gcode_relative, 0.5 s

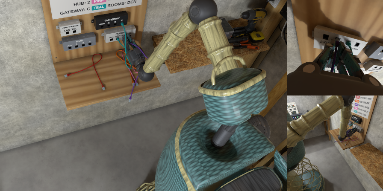R 856 -77 1052, 98 3 18, -3 100 -1, 12. Base. Camera -174 522 2260, 45 -35 -82, -46 -88 12

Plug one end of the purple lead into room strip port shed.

G91 G1 X2.5 Y5.3 Z-5.7 A0.3 B-6.0 C-5.6 S0.0
